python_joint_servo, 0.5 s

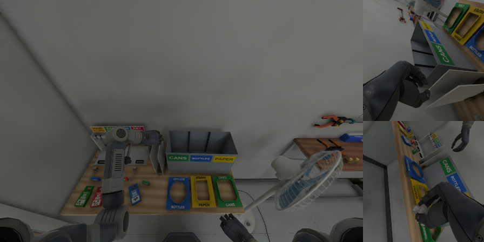R joints 17 -43 21 95 84 -63 -139, 213 -214 881, 44 0 -90, 57 78 28, 14, tips 16 27 125, 21 55 126, 4 57 126, -13 51 123, -28 51 109. L joints 11 25 -4 92 43 -88 -93, 544 151 1090, 50 0 -86, -8 100 -5, 13, tips 16 -33 122, 21 -60 124, 4 -63 124, -12 -64 122, -27 -66 109. Torso joints 780. Base. Head 0 42. Camera 116 0 1648, 74 0 -67, 0 -100 0
right.servo_j([0.303, -0.749, 0.374, 1.666, 1.470, -1.096, -2.422])
right.gripper.move(0.014)
right.move_thumb(0.016, 0.027, 0.125)
right.move_index(0.021, 0.055, 0.126)
right.move_middle(0.004, 0.057, 0.126)
right.move_ring(-0.013, 0.051, 0.123)
right.move_little(-0.028, 0.051, 0.109)
left.servo_j([0.200, 0.432, -0.064, 1.603, 0.742, -1.535, -1.624])
left.gripper.move(0.013)
left.move_thumb(0.016, -0.033, 0.122)
left.move_index(0.021, -0.060, 0.124)
left.move_middle(0.004, -0.063, 0.124)
left.move_ring(-0.012, -0.064, 0.122)
left.move_little(-0.027, -0.066, 0.109)
torso.move(0.780)
base.move(0.000, 0.000, 0.000)
head.move(0.000, 0.734)

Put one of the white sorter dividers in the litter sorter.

right.servo_j([0.314, -0.721, 0.382, 1.502, 1.516, -1.106, -2.590])
right.gripper.move(0.000)
right.move_thumb(0.015, 0.032, 0.124)
right.move_index(0.021, 0.053, 0.125)
right.move_middle(0.004, 0.056, 0.126)
right.move_ring(-0.013, 0.049, 0.122)
left.servo_j([0.175, 0.503, -0.097, 1.479, 0.736, -1.504, -1.704])
left.gripper.move(0.017)
left.move_thumb(0.015, -0.030, 0.124)
left.move_index(0.021, -0.063, 0.125)
left.move_middle(0.004, -0.063, 0.125)
head.move(-0.002, 0.732)
